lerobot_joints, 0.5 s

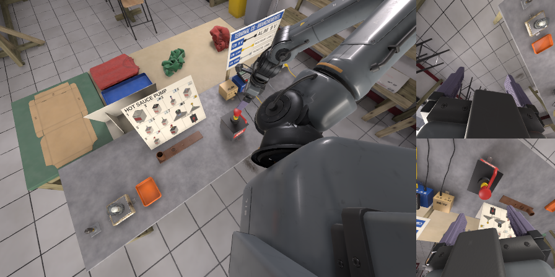R joints 41 147 -96 139 -24 3 -89, 97 -544 1148, 24 -4 -97, 15 99 -1, 94. L joints -28 130 30 117 -69 28 142, 424 358 1284, 0 0 -100, 0 -100 0, 94. Torso joints 766. Base. Head -79 66. Camera 171 -59 1716, 8 -40 -91, -98 -19 0
{"right_j1.pos": 41.2, "right_j2.pos": 146.8, "right_j3.pos": -95.5, "right_j4.pos": 138.8, "right_j5.pos": -23.9, "right_j6.pos": 2.8, "right_j7.pos": -89.3, "right_grip.pos": 100, "left_j1.pos": -28.3, "left_j2.pos": 129.8, "left_j3.pos": 29.9, "left_j4.pos": 116.7, "left_j5.pos": -68.8, "left_j6.pos": 28.0, "left_j7.pos": 142.0, "left_grip.pos": 100, "t1.pos": 765.8, "forward.pos": 0.0, "left.pos": 0.0, "turn_left.pos": 0.0, "pan.pos": -79.1, "tilt.pos": 65.7}

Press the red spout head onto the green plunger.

{"done": true}
